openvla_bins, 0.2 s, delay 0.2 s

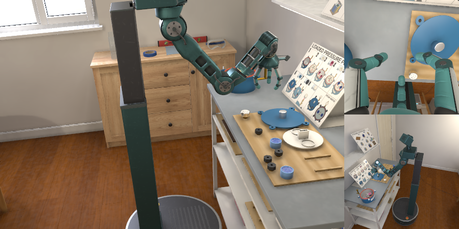R 456 -144 1656, 8 89 45, -34 45 -83, 72, tips 0 -45 152, 38 22 152, -39 22 153. Base. Camera 782, -8 -89 -45

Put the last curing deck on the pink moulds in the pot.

136 147 97 128 134 131 125 128 128 128 128 128 128 128 128 128 128 128 128
